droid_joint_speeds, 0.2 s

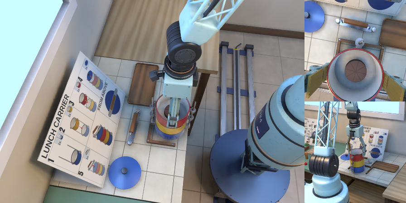R joints -10 23 136 0 22 8, 528 90 1008, 0 0 -100, 4 -100 0, 123. Torso joints 156. Camera 542 559 1836, 7 -50 -86, -99 -15 1

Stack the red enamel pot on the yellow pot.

[0.00, 0.01, 0.00, 0.01, -0.01, -0.01, 0.19, 0.000]
